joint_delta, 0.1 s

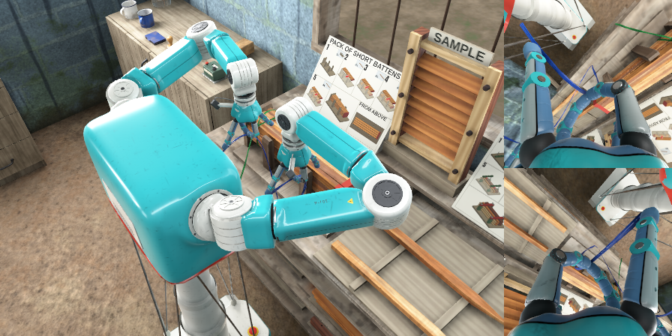R joints 85 58 -55 135 109 -98 7, 290 -174 1212, 0 0 -100, 1 100 0, 0, tips 0 -4 111, 87 0 116, 0 7 111, -79 0 120. L joints 94 34 -61 119 103 -97 15, 297 45 1213, 1 -1 -100, 2 100 -1, 0, tips 0 6 111, 82 0 119, 0 -5 110, -82 0 119. Torso joints 592. Base. Camera -240 -807 2093, 38 59 -71, 81 -58 -6

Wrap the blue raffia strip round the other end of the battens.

R502502503510504502509501t500503498i500500500m500495497r500500500 L503498501507502500510500t500497498i504500497m500503498r496500497 B534500499
